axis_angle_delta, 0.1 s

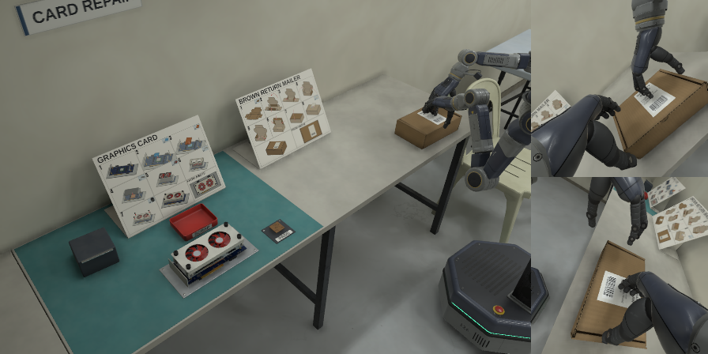R 535 6 905, -10 -12 -99, 23 96 -14, 84, tips 15 -3 125, 21 96 126, 4 97 126, -12 97 122, -28 97 106. L 468 152 949, 22 -2 -97, -96 14 -23, 84, tips 14 3 124, 21 -97 125, 4 -96 125, -13 -97 122, -28 -97 106. Base. Camera -463 1709 1988, 63 -45 -63, -59 -81 0

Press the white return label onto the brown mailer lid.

right position: 0.0 0.0 -0.5; rotation: -0.03 0.99 -0.10 0.2; gripper: 8.4; thumb: 0.0 0.1 0.0; index: 0.0 0.0 -0.1; middle: 0.0 -0.1 0.0; ring: 0.0 0.0 0.0; little: 0.0 0.0 0.0
left position: -0.6 3.7 0.3; rotation: 0.11 0.36 -0.93 4.3; gripper: 8.4; thumb: 0.0 0.0 0.0; index: 0.0 0.0 0.0; middle: 0.0 0.0 0.0; ring: 0.0 0.0 0.0; little: 0.0 -0.1 0.0
base: 0.0 0.0 0.0
